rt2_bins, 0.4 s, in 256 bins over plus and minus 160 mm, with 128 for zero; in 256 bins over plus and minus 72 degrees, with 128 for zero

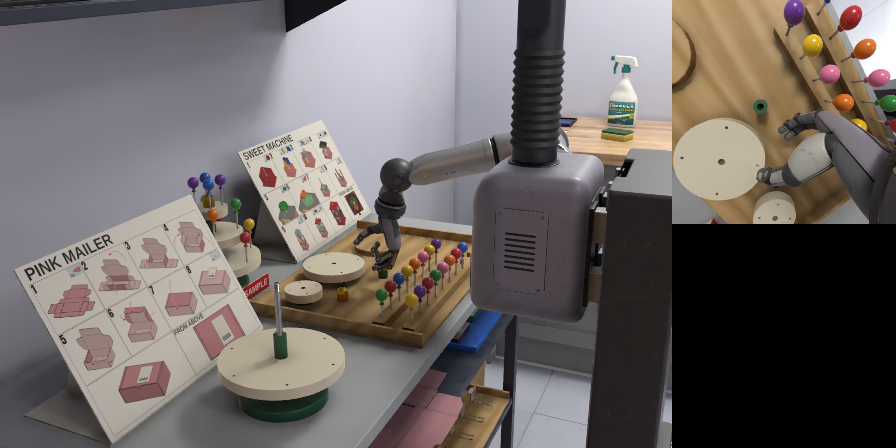R 471 -369 84, 77 3 -64, -63 -8 -77, 54, tips 12 6 104, 20 72 105, 5 73 105, -8 33 55. Base. Camera -163 1025 676, 43 -84 -32, -90 -44 -3

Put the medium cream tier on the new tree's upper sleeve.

0 139 120 117 130 128 125 84 128 128 128 128 128 128 128 128 128 128 128 128 128 128 128
